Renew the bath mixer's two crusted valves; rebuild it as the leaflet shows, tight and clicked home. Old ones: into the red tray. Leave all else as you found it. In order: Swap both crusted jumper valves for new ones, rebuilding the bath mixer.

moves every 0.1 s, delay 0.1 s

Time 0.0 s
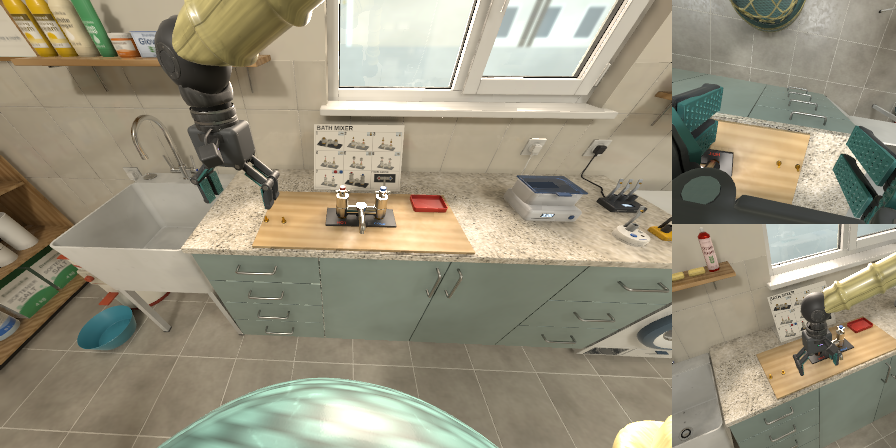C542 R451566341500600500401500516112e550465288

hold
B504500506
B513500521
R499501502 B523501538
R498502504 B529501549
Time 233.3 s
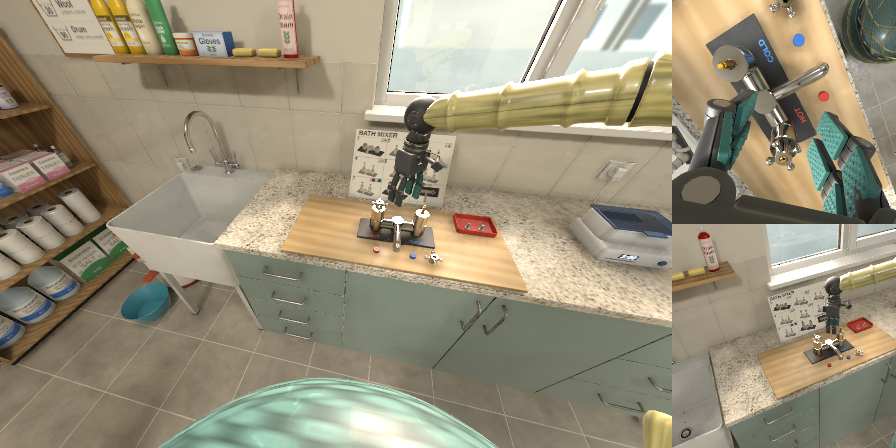C542 R553599392500600501416500446062e628512306

R537524467499500500500e535511471
R535530469e532514474
R531537472e528517479
R527542476e524519484
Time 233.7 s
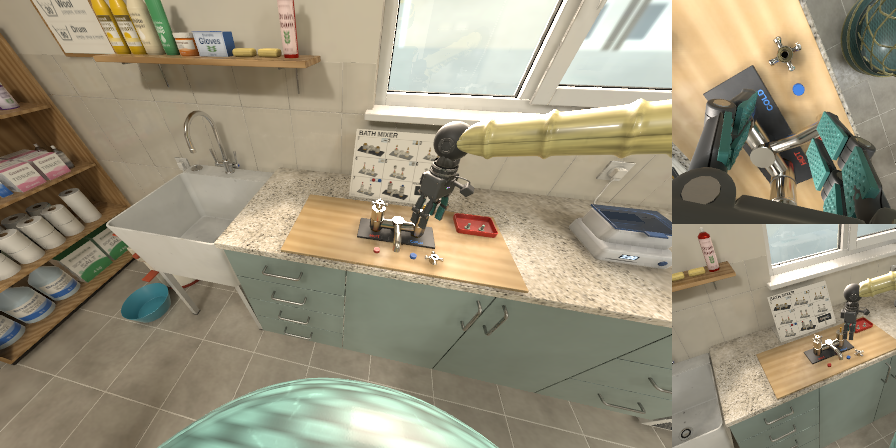C542 R569611378500600500416500446062e644516293

R522544480e518520490
R517545483e514519495
R511539488e509515499
R507528494e505512502
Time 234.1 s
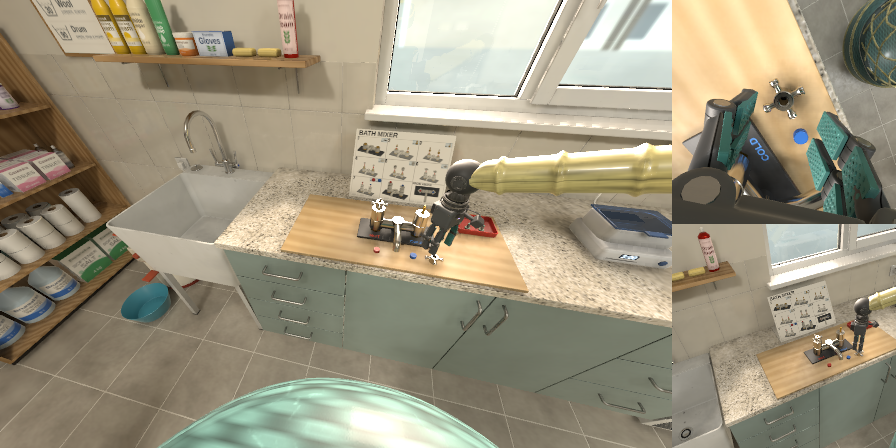C542 R578630370500600500416500446062e653525288

R503515497
hold
hold
hold
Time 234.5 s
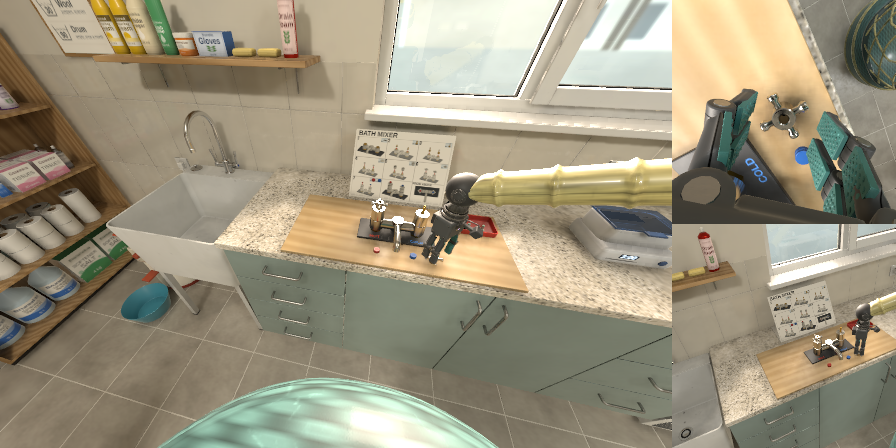C542 R580636368500600500416500446063e654528288

R499507500
R500513500
R500516500
R499514500
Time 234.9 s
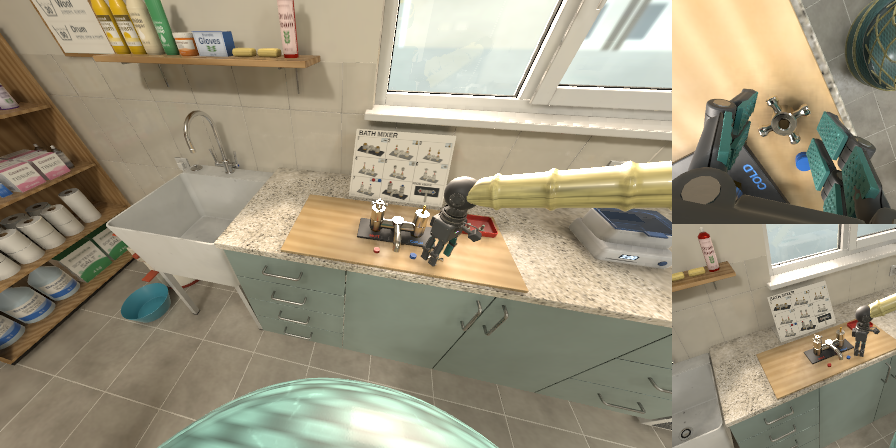C542 R580639368500600500416500446062e654529289

R499509499
R499504499
hold
R500500500
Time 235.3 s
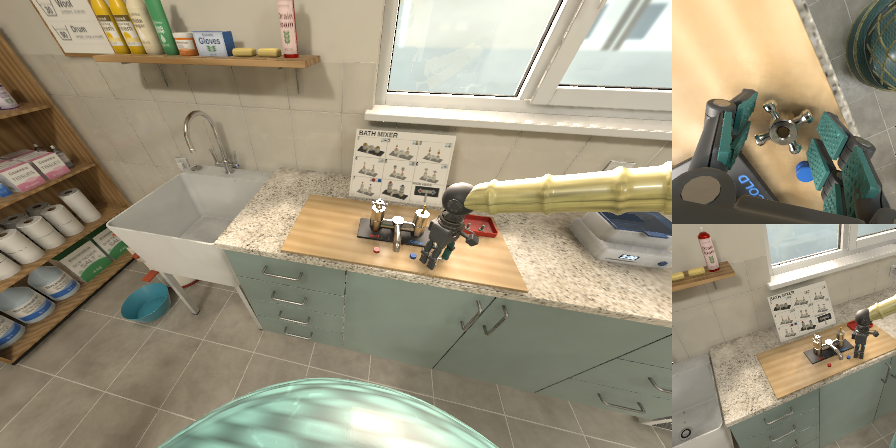C542 R580643368500600500416500446063e653530291

R500500501500500500460
R500500500500500500460
R499500500500500500460
R499499500500500500460
